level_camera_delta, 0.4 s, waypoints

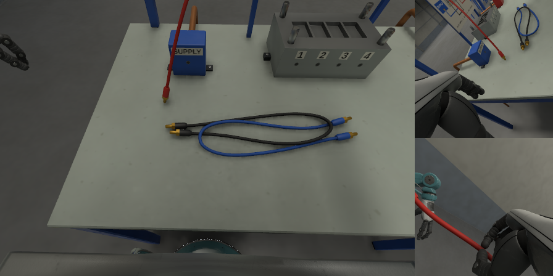R -99 -16 326, -36 91 20, -79 -41 44, 0, tips 18 38 106, 19 56 107, 7 45 63. L -413 254 290, 0 100 0, -78 0 -63, 96, tips 15 12 123, 21 -104 125, 4 -107 125. Base. Head 1 59. Camera 419, 0 86 51, 100 0 0

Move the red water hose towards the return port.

R590490486501520501501t501505497i500496498m500500500 L500500500500500500500t500500500i500498499m500500500 B500500500 E500500
